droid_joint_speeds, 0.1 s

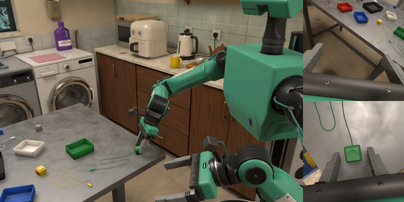R joints 52 37 -67 122 -139 94 65, 525 -117 29, 40 5 -91, 12 -99 0, 50. L joints 2 47 18 136 -119 65 8, 526 344 230, 84 -38 -39, -39 -92 6, 110. Torso joints 582. Base. Camera 651 831 667, -17 -90 -40, -98 19 -1

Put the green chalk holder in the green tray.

[0.00, -0.03, -0.01, -0.08, -0.02, -0.05, -0.03, 0.55, 0.00, 0.00, 0.00, 0.00, 0.00, 0.00, 0.00, 0.00, 0.000, 0.000, 0.000, 0.00]
